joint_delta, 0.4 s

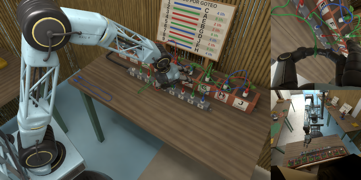R joints 15 18 5 113 12 25 7, 737 -96 174, 42 4 -91, 81 -46 35, 6, tips 0 -17 158, 30 104 172, 0 12 160, -30 97 175. Torso joints 450. Base. Camera 120 -594 953, 42 56 -72, 76 -65 -6

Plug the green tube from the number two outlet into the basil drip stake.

R451442512504609446663494t500510495i500492504m500483490r500498501 B500500500
